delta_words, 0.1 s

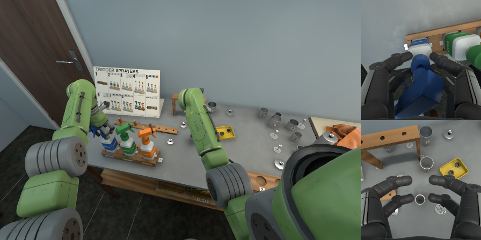R 95 603 591, 22 82 53, 92 0 -38, 25, tips 18 -21 131, 18 21 131, -18 21 131, -18 -21 131. L -366 636 486, 0 100 0, 91 0 -41, 29, tips 19 23 146, 18 -23 147, -18 -23 147, -18 23 147. Base. Head -22 48. Camera 804, 0 74 67, 100 0 0

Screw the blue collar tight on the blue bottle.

R right 0 open 1t500500500i500500500m500500500r500500500 L near 1 ccw 27 open 1t500499500i500500500m500500500r500500500 B500500500
